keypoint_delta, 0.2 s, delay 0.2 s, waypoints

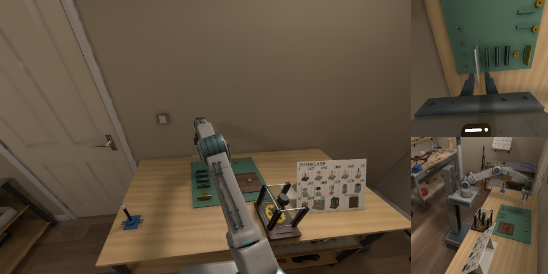R -29 605 719, 0 100 -1, 12 -1 -99, 23. Base. Camera 811, 0 55 83, 100 0 0

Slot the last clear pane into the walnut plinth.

R501507502497499501497500501 B500500499
